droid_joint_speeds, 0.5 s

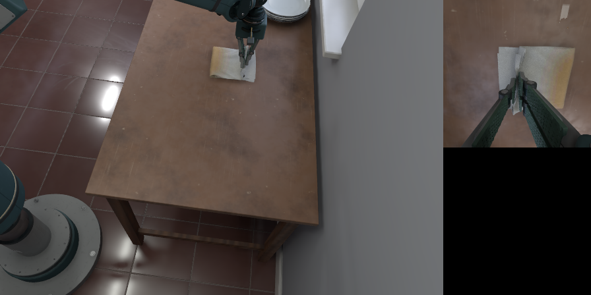R joints 52 64 122 0 90 -54, 699 -869 798, 0 0 -100, -3 100 0, 6. Torso joints 176. Camera -346 -822 1801, 52 0 -86, 12 -99 7

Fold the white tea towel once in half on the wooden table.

[0.00, 0.00, 0.00, 0.00, 0.00, 0.00, 0.72, 0.000]
